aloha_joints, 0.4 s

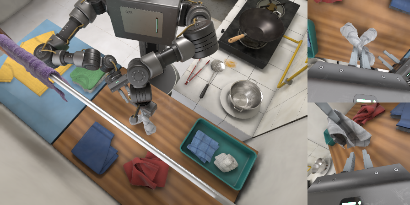R joints 78 29 -84 131 -42 -51 -47, 501 14 875, 60 66 -46, 59 -75 -31, 24. L joints 124 7 -120 81 -71 37 -41, 575 114 948, 0 0 -100, -37 -93 0, 9. Torso joints 577. Base. Camera 841 224 1751, -37 -9 -93, -22 98 -1
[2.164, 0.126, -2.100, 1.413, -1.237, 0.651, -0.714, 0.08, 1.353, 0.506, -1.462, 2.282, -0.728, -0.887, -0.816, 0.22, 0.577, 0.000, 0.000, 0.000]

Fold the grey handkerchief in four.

[2.164, 0.126, -2.100, 1.413, -1.237, 0.651, -0.714, 0.04, 1.235, 0.512, -1.405, 2.231, -0.535, -0.839, -1.362, 0.22, 0.577, 0.000, 0.000, 0.000]
